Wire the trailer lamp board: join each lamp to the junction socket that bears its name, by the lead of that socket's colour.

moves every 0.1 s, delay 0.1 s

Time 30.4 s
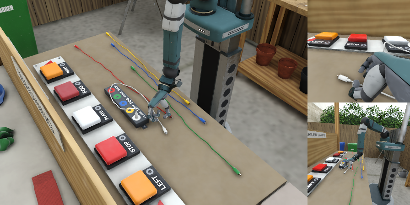C542 R509744490526579444407504463013t518527606i518567608m506543574e525616540

hold
hold
hold
R500500501
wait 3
R503500494500499500500
R506501488500497500500
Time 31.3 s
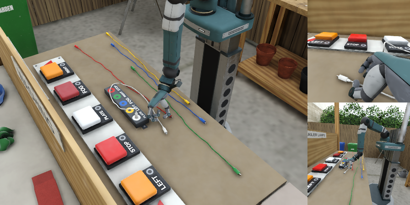C542 R509744491526579444407504463013t518527606i518567608m506543574e525616540

R508505484500496500500
R508508483500496500500
R506511487
R504511492500498500500
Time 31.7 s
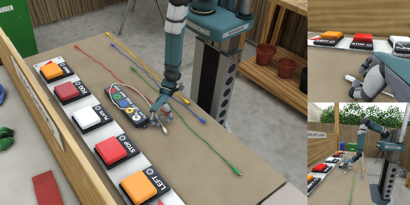C542 R512746485528579445409503459013t518527606i518567608m506543574e527619538

R502510496
R500507498
R500504500
hold
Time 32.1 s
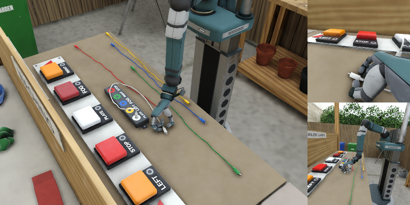C542 R513751482529579446410503457013t518527606i518567608m506543574e528623537

hold
hold
Rt500505500i500495500
hold
Ri500495500
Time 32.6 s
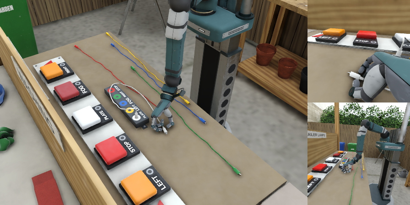C542 R513751482529579446410503457010t518529606i518565608m506543574e528623536

Ri501495500
Ri501495500
Rt500497500i501495500
Ri500495500
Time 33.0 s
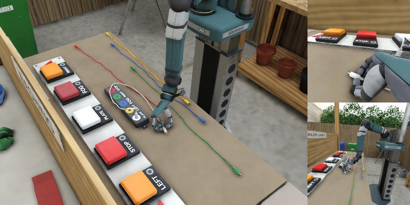C542 R513751482529579446410503457004t518532606i519559608m506543574e528623536

Ri500495500
Rt500498500i501495500
Rt500500501i501497500
Rt500506498i501496497m500500499
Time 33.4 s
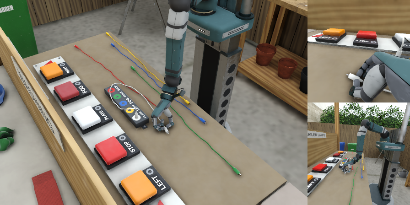C542 R513751482529579446410503457005t518529606i519554608m506543574e528623536

Rt501515494i502489492m500500497
Rt502522489i503483486
Rt502521487i504479484m500500497
Rt503522486i505478483m500500497
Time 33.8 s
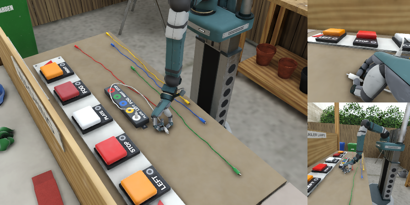C542 R514751482529579446410503457002t518532608i519555608m506543571e528623536

Rt503522485m500500497
Rm500500497
Rm500500497
hold
R500496500500499501500m500500497
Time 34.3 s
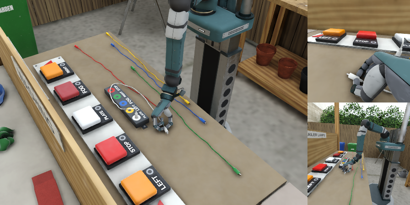C542 R513751482529579446410503457002t518533608i519555609m507543567e528623536

R500487500501497504500
R498474500503494507500
R495463501504491511500t502522484m500501498
R490454503505489514500
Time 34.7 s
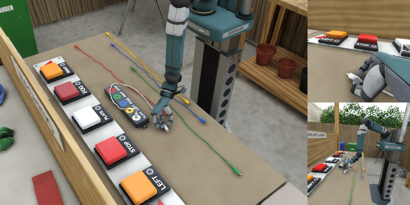C542 R513745482527582449412499453001t518533608i519554609m507543565e529617538

R482448506506488517500
R473447509508488519500
R465451513509490520500
R459460515509491520500
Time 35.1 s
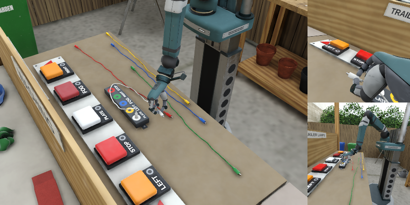C542 R505724485513591460423483438002t519533608i519554609m507544563e529598547

R455469516510491521500
R452478517512491521500
R451486518513491521500
R451493518513491521500
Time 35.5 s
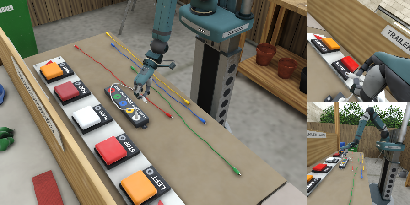C542 R485710492488596474440472425002t519533608i519554609m507544563e525587558

R451498518514491521500
R452501518514491520500
R452503518515491520500
R452504518516491519500
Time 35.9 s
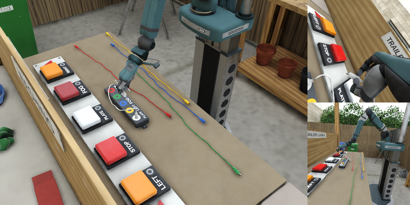C542 R464709500462592489460473412002t519533608i519554609m507544563e518588562

R453506518516491519500
R457512517516490519500
R464521514516489518500
R474529511515490516500
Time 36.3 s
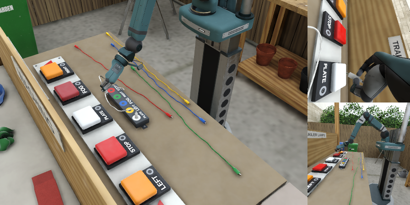C542 R443711507438579502479486403002t519533608i519554609m507544563e510595564

R484534508513490514500
R491533505511492511500t500522483i505478483m500501500
R496528502508493508500
R499522501506495506500
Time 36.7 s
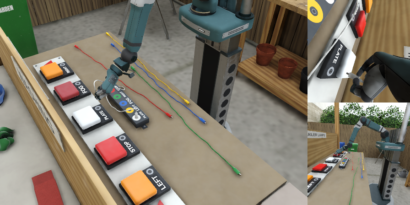C542 R434724510423563506495503400002t519533608i519555609m507545563e503608561

R500515501503497504500
R501509501502498502500
hold
hold
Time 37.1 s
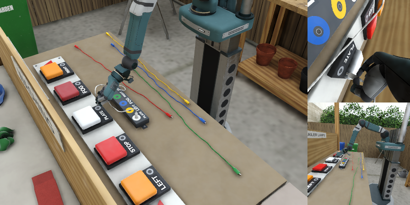C542 R434731511418558505500509400002t519533608i519555609m507545563e501614560

hold
R500502500499500502500
R500504500498499504500
R500506500499499504500
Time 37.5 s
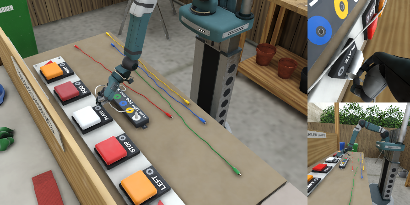C542 R434732511417556504500508400002t519533608i519555609m507545563e501615560

R499507499
R500507500499500501500
R500506500
R500504500500500500500
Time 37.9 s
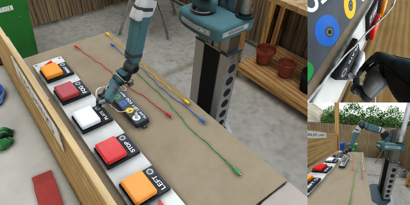C542 R434735511416553503501507400002t519533608i519555609m507545563e500619559

R500504500
R500504500
R500504500
R500503500
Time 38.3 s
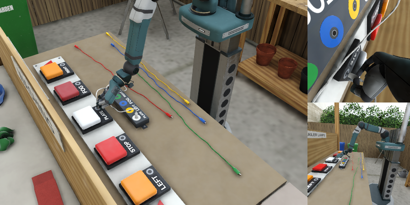C542 R433736511415553503501507400002t518533608i519555609m507545563e500621558

hold
hold
R501504502
R501506503
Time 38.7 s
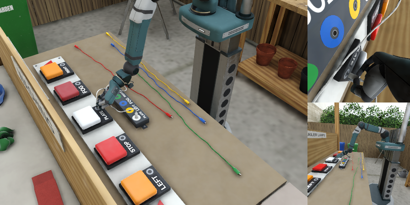C542 R433736511415553503501507400002t518533608i519555609m507545563e500621558

R501508503
R501509502
R501509502
R501510503
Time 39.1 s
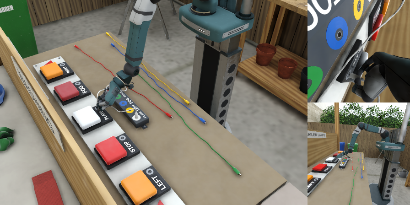C542 R433738511415553503501506400001t515535607i518556611m507545563e499622558

R501511503t503519486
R501512503
Rt507519487i506476480
R502510503
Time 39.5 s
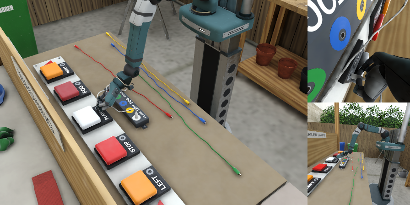C542 R433739511415553503501506400000t513536606i518557611m507545563e499624558

hold
hold
R501508503t504510494i503486491
R501506503t499500500i500499500
R501503503t500498500i500502500
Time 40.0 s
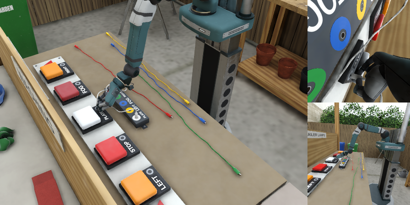C542 R433739511415553503501506400000t513536606i518557610m507545563e499624558

R500499503500501499500t500495500i500504500
R498492501497503496500t501490500i499511498m500499503
R497488499495506492500t503491500i499510497m500499506
R497489499494506491500t504497501i499505498
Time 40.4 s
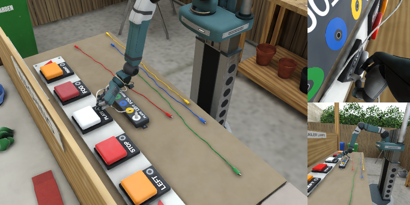C542 R433738511418557504498504400011t513529606i518564610m507545564e499622559

R497491499495506492500t504502501i500499499m500500506
R499496499497504495500m500500505
Rm500499505
R500500500
